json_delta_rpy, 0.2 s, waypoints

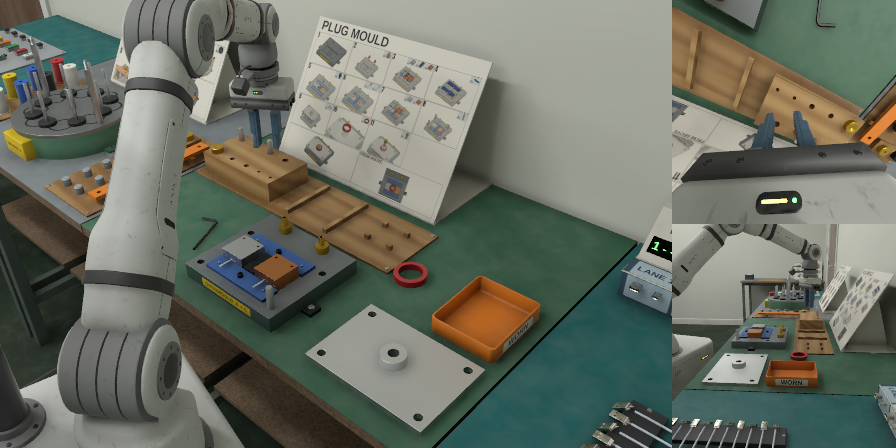R 493 470 111, -1 -1 -100, -71 71 0, 27. Camera -23 -626 729, 43 71 -56, 84 -54 -4

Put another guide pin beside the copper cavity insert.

{"arm": {"position": {"x": 25.7, "y": 44.8, "z": -7.3}, "rotation": {"roll": 0.5, "pitch": -0.4, "yaw": -1.5}}}
